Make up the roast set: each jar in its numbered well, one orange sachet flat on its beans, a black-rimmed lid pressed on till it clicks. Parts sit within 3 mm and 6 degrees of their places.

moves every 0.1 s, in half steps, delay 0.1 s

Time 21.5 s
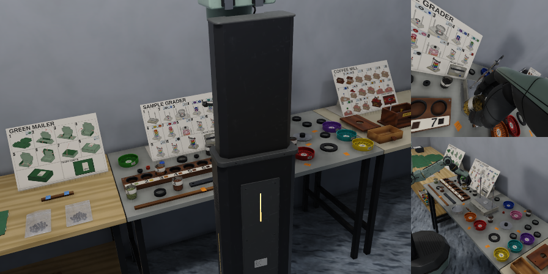C524 R511674679502600505521495598040t520522649i531580650m508582650r486551568e515647566

R399504472497492504500
R399504472497490504500
R399506472498490502500
R397508472498492502500
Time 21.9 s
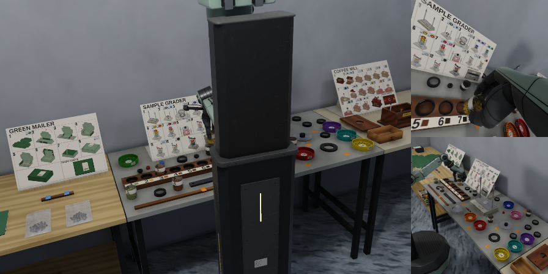C524 R489675673502600504515496599040t520522649i531580650m508582650r486551568e519647565

R396510469497492504500
R396512467495492503500
R398514464496492501500
R399516462496492501500
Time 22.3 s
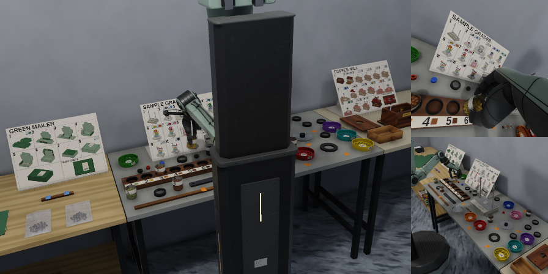C524 R466677666501600502510498599040t520522649i531580650m508582650r486551568e521647571

R399518460496490501500
R399520462495490503500
R399524462495492503500
R400530464496492501500
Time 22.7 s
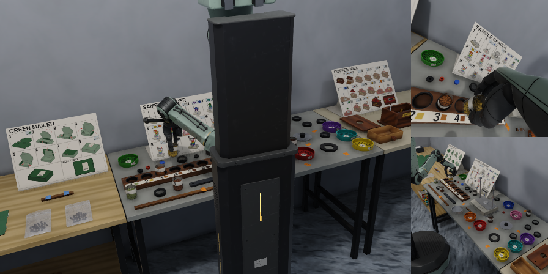C524 R442682656501600500503500600040t520522649i531580650m508582650r486551568e514648579

R402536468496490501500
R404544477498490502500
R412552490500490502500
R428556507500490502500
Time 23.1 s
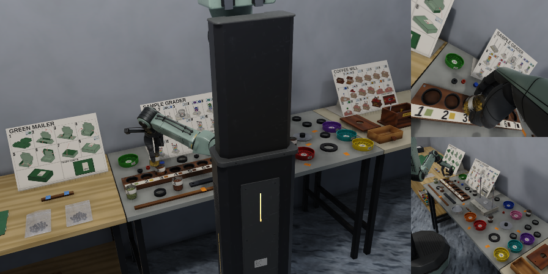C524 R423690651501600499497501600040t520522649i531580650m508582650r486551568e506647583

R449550516500490502500
R469538519502492502500
R483526516
hold
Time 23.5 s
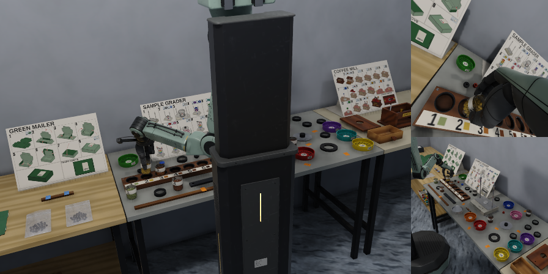C524 R414700654501600500491501600040t520522649i531580650m508582650r486551568e498646587

hold
Rt502515498i499492498m499493497r500501500
R500500502t502513498i499493498
R497506504
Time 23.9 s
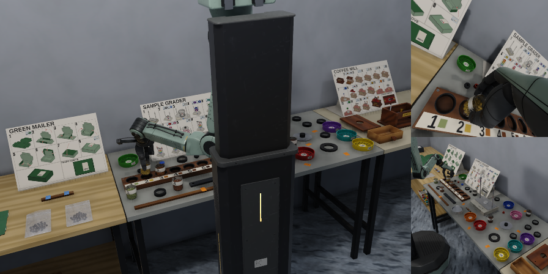C524 R413700654500600500491500600040t520522649i531580650m508582650r486551568e498646587

R495518505m500494498
R495528505
R498530502
R498524500t500515497i499492498
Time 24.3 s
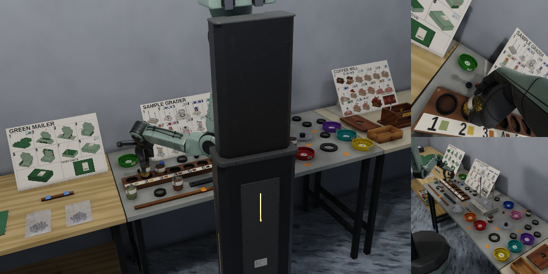C524 R412705655501600500491500600040t521522649i531580650m508582649r486552568e497646588

R500520500t501518497
R500522500t501519497m500494499
R498520502t502520497m500493498
Rt503518497
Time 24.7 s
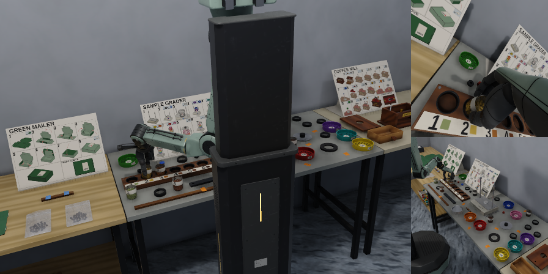C524 R413708655500600500491500600038t519522649i531577650m508582650r486552568e496646588

Rt502516498i499496499
R500498500t502517497i499495499
Rt502518497
Rt501513498i499496499m500493498
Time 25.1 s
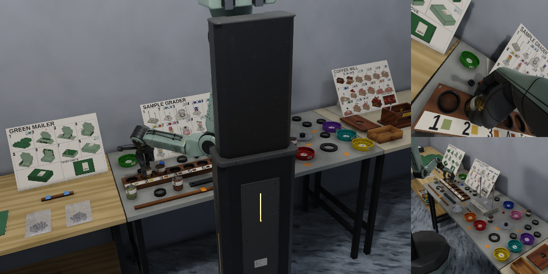C524 R412709655501600500491500600038t520523649i531578650m508582650r486552568e496646588

Rt501507499i500498499m500496499
Rt500501500i500499500m500499500
Rt500499500i500501500m500501500
hold
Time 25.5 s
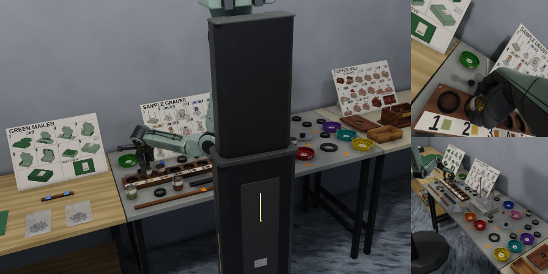C524 R412709655500600500491500600040t520521649i531578650m508583650r486552568e496646588

Ri500501500m500501500
Rt500499500i500502500m500501500
Rt500496500i500504500m500505500
Rt500493500i500511500m500509500r500498505
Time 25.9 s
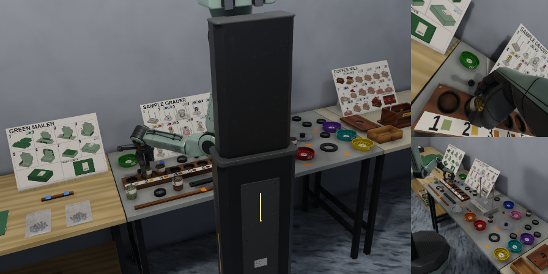C524 R412709655500600500491500600044t520520649i531580650m508585650r486552568e496646588

Rt500492500i500515500m500511500r500499506
Rt500492500i500515500m500511500r500499506
Rt500492500i500512500m501510500r500499506
Rt500496500r500499505
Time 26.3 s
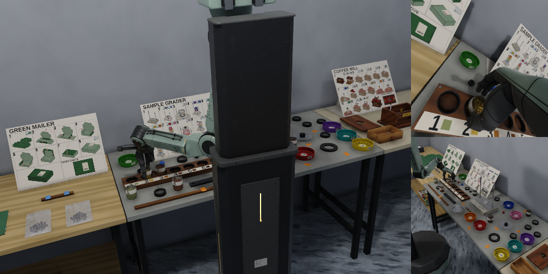C524 R412709655500600500491500600068t520510649i531597650m508598650r486550574e496646588

Rt500499500r500499504
Rt500502500
R500490500
R500468500
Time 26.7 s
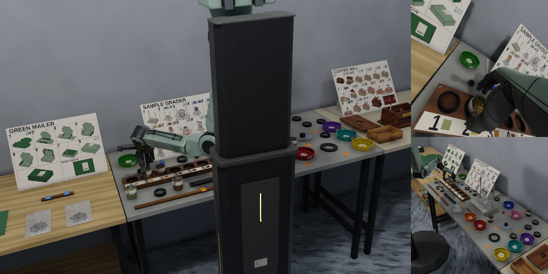C524 R412709655500600500491500600075t520509649i531602650m509603650r486549579e496646588

R497452491
R493452479
R486458459
R478466434
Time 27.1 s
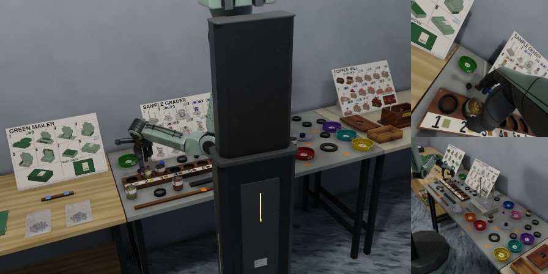C524 R411699652500600500491500600074t520509649i531602650m509603650r486549579e497646587

R471478416
R468490408
R470500408
R473506417
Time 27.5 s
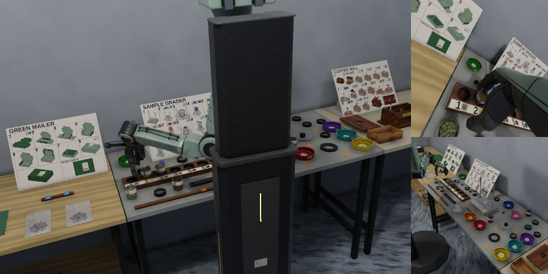C524 R405695634500600501491499600074t520509649i531602650m509603650r486549579e496646584

R476508433
R483506453
R490504472
R496502489
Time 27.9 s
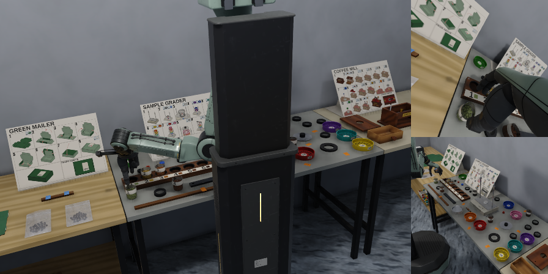C524 R401696620500600501491499600074t520509649i531602650m509603650r486549579e493646581

R498500498
hold
hold
R500522500t500502500i500498500m500497500
R502542498t500504500i500496500m500495500
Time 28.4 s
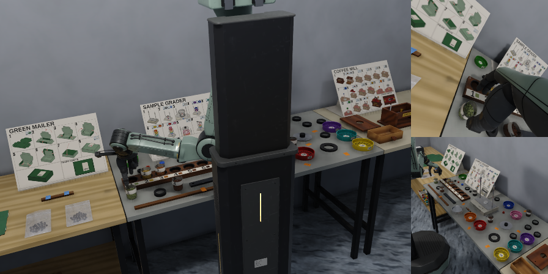C524 R400696620500600500491500600074t520509649i531602650m509603650r486549579e492645581

R502550498i500496500m500495500
R500546500t500504500i500495500m500495500
R500536500t500504500i500495500m500495500
R502526500i500495500m500494500
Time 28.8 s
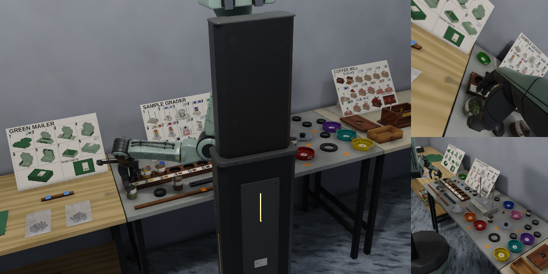C524 R400707619501600500491500600065t520513649i531598650m508597650r486549579e493645581

R502518500t500504500i500495500m500494500
R502512500t500504500i500495500m500494500
R500506500t500504500i500494500m500494500
Rt499504500i500494500m500494500
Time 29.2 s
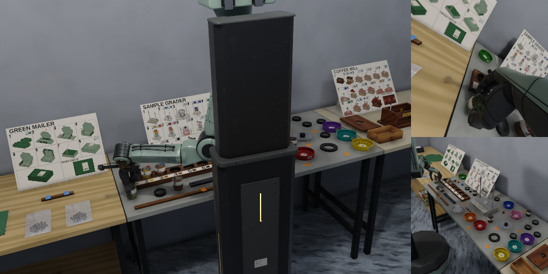C524 R401711619500600500491500600053t520518649i531591650m508590650r486549579e493645581

Rt499505500i500494500m500494500
Rt500505500i500494500m500494500
Rt500500499i500494500m500499500
Ri500494500m500500499
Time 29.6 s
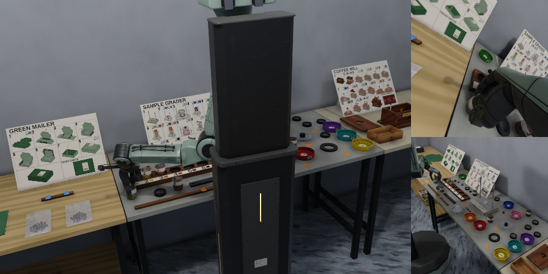C524 R400711619500600500491500600043t519522649i531583650m508584651r486549579e493645581

R500496500t500506499i500498499m500496498
R500480502t501513499i499497499m499493498r500500498
R499462506t501518498i499495498m499492498r500500496
R496452524t501516498
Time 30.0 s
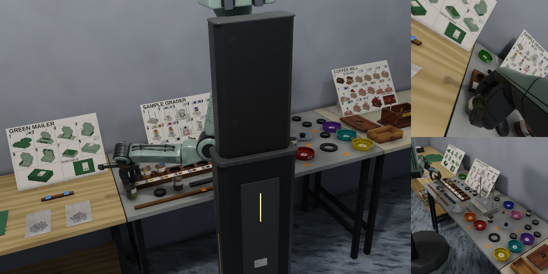C524 R400710620500600500491500600041t519522649i531581650m508583650r486549579e493645581

R493450543t501512498m500493498r500500497
R491452559r500500497
R489460569t500512498r500501497
R489474569t500513498r500501497
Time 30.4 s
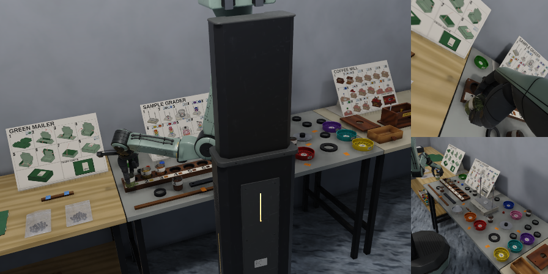C524 R399699628500600500491500600040t520523649i531581650m508583650r486549574e491645583

R490492563r500501497
R491512555t500515498m500492498r500501497
R492522549t500516497i499493498m500491497r500501497
R494524538t500517497
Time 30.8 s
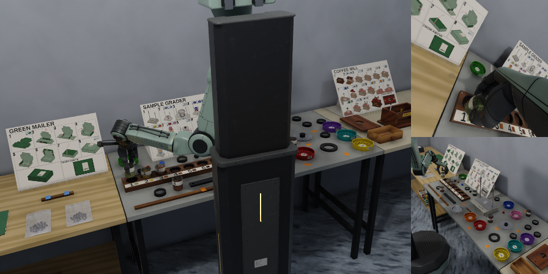C524 R397697642501600499491501600040t520523649i531581650m508583650r486550570e486643588

R496516526r500501498
R500508512t501517497
Rt501515498i499494499m500492498
R500500500t500512498i499496499m500493498
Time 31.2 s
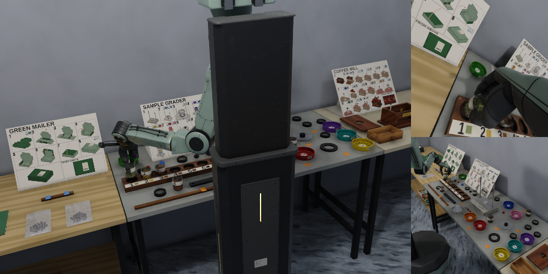C524 R396701649501600499491501600040t519523649i531580650m508583650r486551567e484643590

hold
R500502500
R500514500i500495499
R500528500
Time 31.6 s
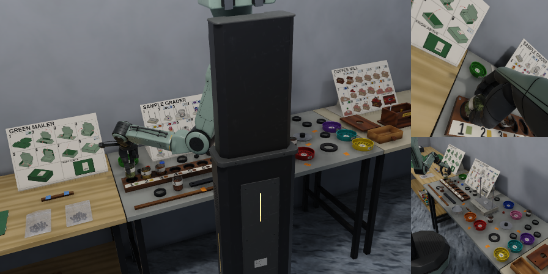C524 R396701649500600500491500600040t519523649i530581650m508583650r486552567e484643590

R500530500
R500524500t500513498
R500518500t500512498
R500514500
